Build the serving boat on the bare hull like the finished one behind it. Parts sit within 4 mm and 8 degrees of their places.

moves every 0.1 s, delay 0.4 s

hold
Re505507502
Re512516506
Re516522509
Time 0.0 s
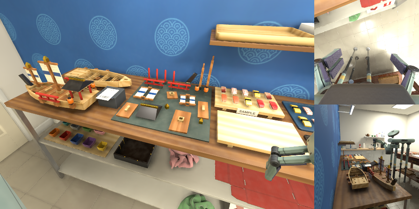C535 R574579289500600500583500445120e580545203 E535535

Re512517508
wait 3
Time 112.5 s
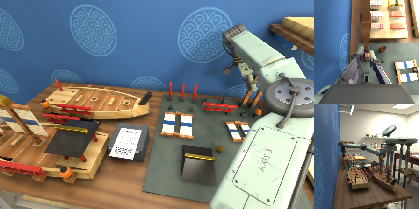C540 R603590393556582492485500401013e564550309 E529540

R458470508503487506500
R447474509503484507500
R444478508504482507500
R442481507504480507500
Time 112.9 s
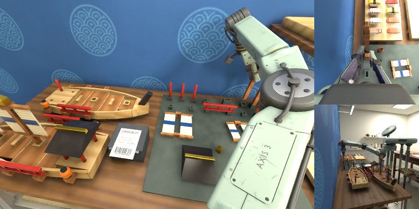C540 R598578394555583496489502401013e561543308 E529540

R440482504505478506500e509499491
R439483502505477506500e510504494
R440484499506477505500e510502491
R440486497506477504500e508505496
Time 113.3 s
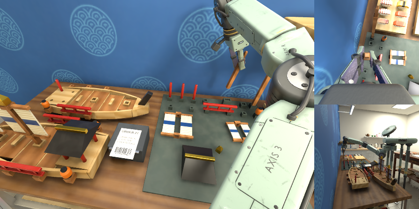C540 R576566397546588513514508401013e561536303 E529540

R440488494506477503500e508511500
R440490493506477501500e505509502
R438492492506477500500
R436493492506478499500
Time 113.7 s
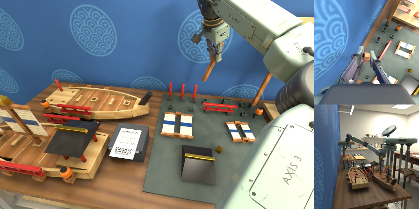C540 R546558397530588536548519415013e565538300 E529540

R438497491505480497500
R438500491504481496500e489510518
R438503490501483494500e481509525
R437507490499484491500e472499524
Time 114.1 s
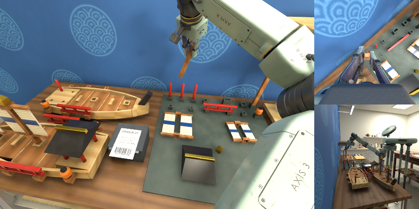C540 R523554393517585550571525434013e566540301 E529540

R440511489498486490500e469493520
R442516489498487491500
R447524490498488492500
R453530491499488493500
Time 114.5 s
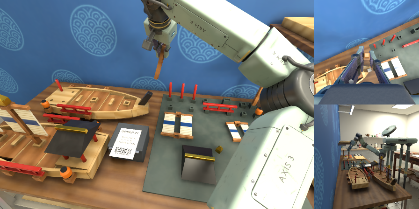C540 R496555389509582557588520457013e557541309 E529540

R464532493499490495500
R478530496499493496500
R489525498499495498500
R495518499499497499500
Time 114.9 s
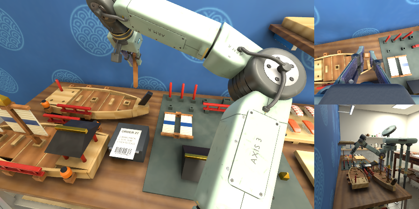C540 R471563384510582557597506475013e544540317 E529540

R500508500
R500502500
hold
hold
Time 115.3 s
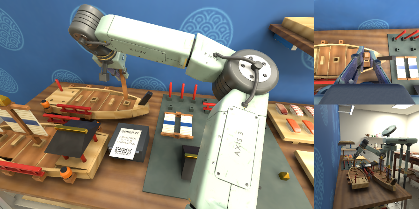C540 R462575382508582557599500485013e542543320 E529540

hold
R500501500
R500503500
R500504500
R500504500
R500505500
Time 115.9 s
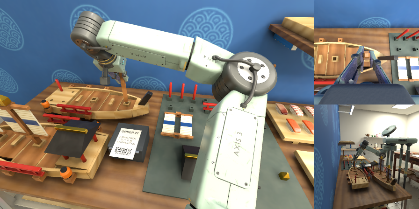C540 R462577382508582557599500485013e542543320 E529540

R500506500
hold
hold
hold
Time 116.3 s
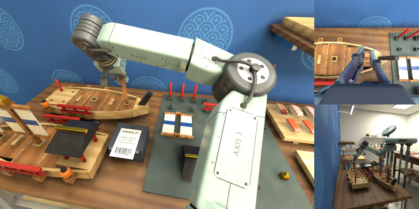C540 R462578382508582557599500485013e542544320 E529540

R500504500
R500508500e501505502
R500512500e502508503
R500513500501499499500e502508503
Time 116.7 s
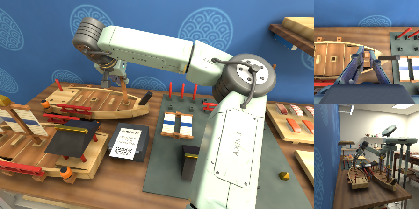C540 R462580382508582557599500485013e542544320 E529540

R500514500
R500512500500500500500
R500509500
R500505500
